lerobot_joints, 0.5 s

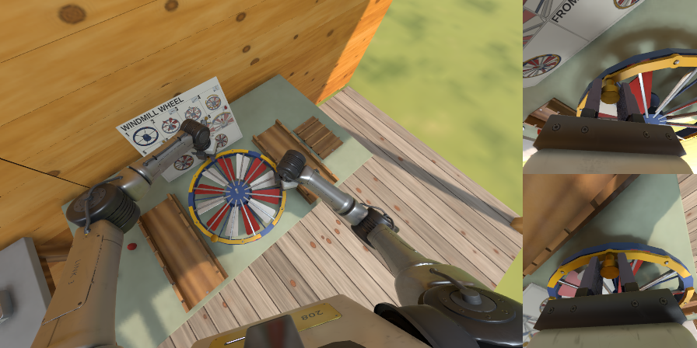R joints 18 24 -36 109 -149 108 135, 415 -164 109, 0 0 -100, -100 5 0, 26. L joints 65 16 -87 60 72 -74 -157, 612 110 110, 0 0 -100, -37 -93 0, 27. Torso joints 483. Base. Head -15 69. Camera 214 -14 800, 35 -9 -93, -26 -97 0
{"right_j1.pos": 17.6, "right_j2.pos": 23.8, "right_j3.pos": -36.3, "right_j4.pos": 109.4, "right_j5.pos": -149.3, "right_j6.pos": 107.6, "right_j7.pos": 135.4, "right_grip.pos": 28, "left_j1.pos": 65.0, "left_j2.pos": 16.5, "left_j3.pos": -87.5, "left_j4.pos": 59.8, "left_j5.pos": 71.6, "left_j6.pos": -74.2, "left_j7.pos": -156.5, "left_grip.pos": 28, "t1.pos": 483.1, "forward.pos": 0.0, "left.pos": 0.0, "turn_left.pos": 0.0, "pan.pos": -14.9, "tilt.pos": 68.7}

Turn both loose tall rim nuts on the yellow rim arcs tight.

{"right_j1.pos": 21.6, "right_j2.pos": 27.9, "right_j3.pos": -42.7, "right_j4.pos": 109.1, "right_j5.pos": -144.3, "right_j6.pos": 104.2, "right_j7.pos": 130.1, "right_grip.pos": 44, "left_j1.pos": 64.6, "left_j2.pos": 16.2, "left_j3.pos": -86.3, "left_j4.pos": 59.2, "left_j5.pos": 71.0, "left_j6.pos": -74.5, "left_j7.pos": -146.8, "left_grip.pos": 44, "t1.pos": 483.4, "forward.pos": 0.2, "left.pos": 0.0, "turn_left.pos": 0.0, "pan.pos": -14.9, "tilt.pos": 68.6}
